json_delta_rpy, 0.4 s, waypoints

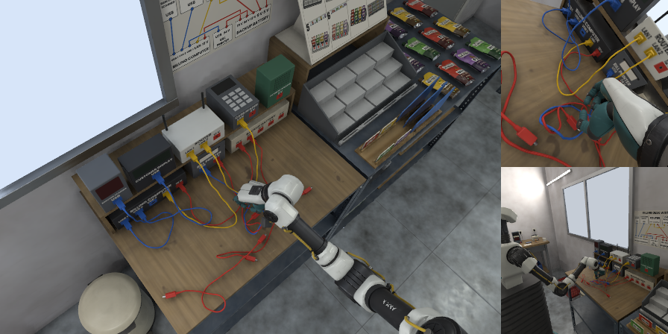R 570 -342 868, 0 -1 -100, 98 18 0, 4, tips 17 33 106, 18 60 107, 7 44 74, -10 40 66, -21 39 59. Base. Camera 327 85 1967, 26 -44 -86, -82 -57 5

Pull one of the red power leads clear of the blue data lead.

{"arm": {"position": {"x": -0.8, "y": -2.8, "z": -10.1}, "thumb": {"thumb_x": 0.1, "thumb_y": -0.7, "thumb_z": 0.1}, "index": {"index_x": -0.4, "index_y": 0.2, "index_z": 0.5}, "middle": {"middle_x": 0.0, "middle_y": 0.0, "middle_z": 0.5}, "ring": {"ring_x": 0.0, "ring_y": 0.0, "ring_z": -0.1}, "little": {"little_x": 0.2, "little_y": 0.1, "little_z": 0.0}}, "base": {"forward": -0.1, "left": 0.1, "turn_left": 0.0}}
